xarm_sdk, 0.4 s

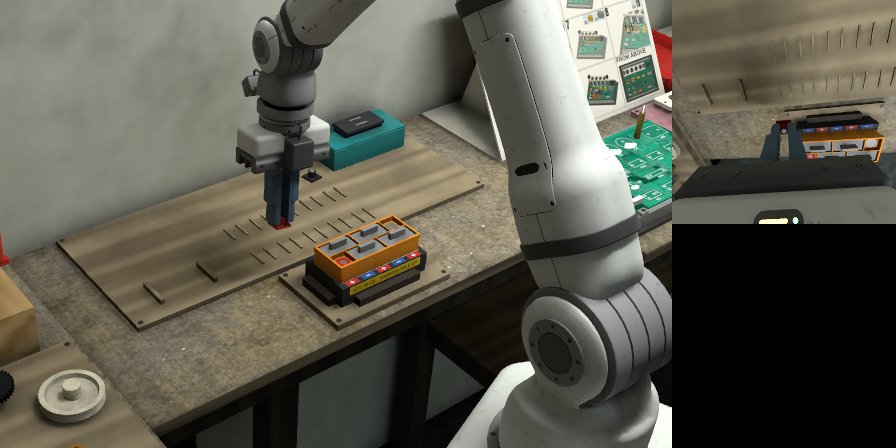R 518 -161 92, -6 13 -99, -41 -91 -10, 11. Camera -92 792 848, 40 -72 -56, -86 -51 5
arm.set_servo_cartesian([517.6, -161.2, 91.7, -174.5, 6.2, -23.5])
arm.set_gripper_position(82)

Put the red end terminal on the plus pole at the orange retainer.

arm.set_servo_cartesian([432.6, -165.9, 89.7, -171.4, 8.6, -20.3])
arm.set_gripper_position(0)
